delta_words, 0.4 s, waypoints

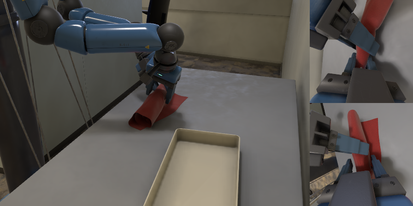R 10 377 906, -12 90 42, 88 29 -37, 58. L 26 379 942, 41 74 -54, -72 62 31, 33. Base. Camera 428, 0 41 91, 100 1 0

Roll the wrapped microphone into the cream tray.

R left 1 down 1 tipnear 13 tipright 30 L up 2 tipaway 10 tipleft 25 close 9 B500500500
